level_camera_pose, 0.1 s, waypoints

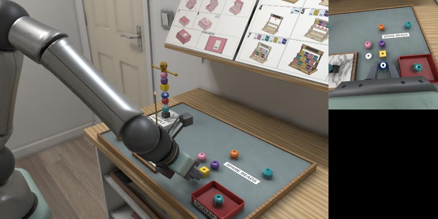R 53 471 587, 51 76 40, 62 0 -79, 27. Camera 525, -2 44 90, 100 4 0
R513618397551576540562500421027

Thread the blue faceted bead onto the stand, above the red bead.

R512607398551577540562500421001
